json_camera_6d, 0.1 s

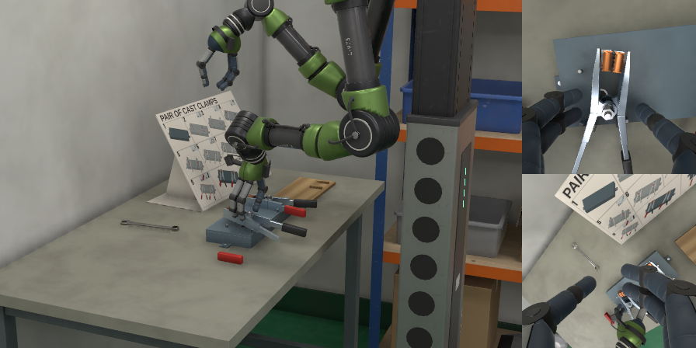R -125 -245 2212, -26 92 28, 87 9 49, 27, tips 0 -23 146, 12 22 146, -12 21 146. L -34 91 2098, -15 93 34, 56 -20 81, 58, tips 0 38 146, 12 -37 146, -12 -37 146. Base. Camera 1549, 0 -96 -28
{"right": {"position": [-0.125, -0.245, 2.212], "rotation": [-0.424, -0.372, 0.826, 0.868, 0.094, 0.488], "gripper": 0.027, "thumb": [0.000, -0.023, 0.146], "index": [0.012, 0.022, 0.146], "middle": [-0.012, 0.021, 0.146]}, "left": {"position": [-0.034, 0.091, 2.098], "rotation": [-0.818, -0.307, 0.486, 0.556, -0.203, 0.806], "gripper": 0.058, "thumb": [0.000, 0.038, 0.146], "index": [0.012, -0.037, 0.146], "middle": [-0.012, -0.037, 0.146]}, "base": [0.000, 0.000, 0.000]}

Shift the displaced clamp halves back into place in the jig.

{"right": {"position": [-0.125, -0.245, 2.212], "rotation": [-0.424, -0.372, 0.826, 0.868, 0.094, 0.488], "gripper": 0.027, "thumb": [0.000, -0.023, 0.146], "index": [0.012, 0.021, 0.146], "middle": [-0.012, 0.021, 0.146]}, "left": {"position": [-0.034, 0.103, 2.102], "rotation": [-0.818, -0.308, 0.486, 0.555, -0.203, 0.806], "gripper": 0.058, "thumb": [0.000, 0.038, 0.146], "index": [0.012, -0.037, 0.146], "middle": [-0.012, -0.037, 0.146]}, "base": [0.000, 0.000, 0.000]}
